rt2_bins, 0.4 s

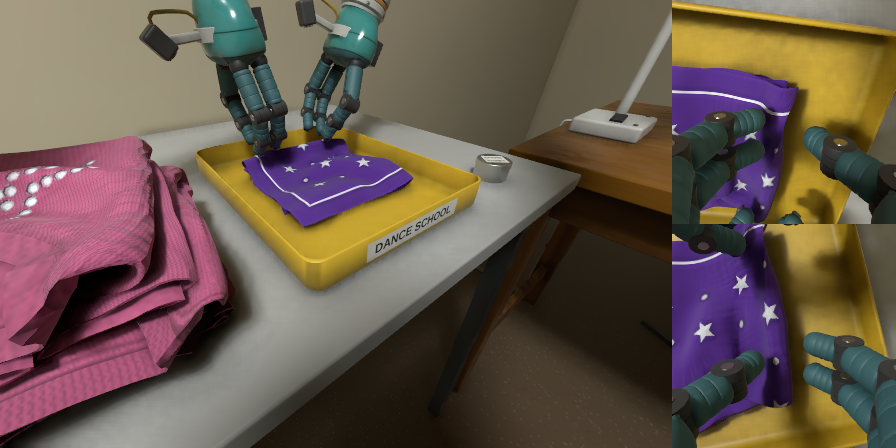R 526 -296 57, 5 41 -91, 99 -15 -1, 25, tips 0 -22 145, 12 21 147, -12 21 147. L 528 -194 59, 1 -13 -99, 100 8 0, 25, tips 0 22 145, 12 -20 147, -12 -21 146. Base. Head -37 34. Camera 172 -53 173, 66 -50 -57, -60 -80 0

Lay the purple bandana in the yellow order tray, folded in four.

0 125 128 150 128 128 128 203 128 128 128 128 128 128 128 128 128 124 128 150 128 128 128 204 128 128 128 128 128 128 128 128 128 128 128 128 128 128
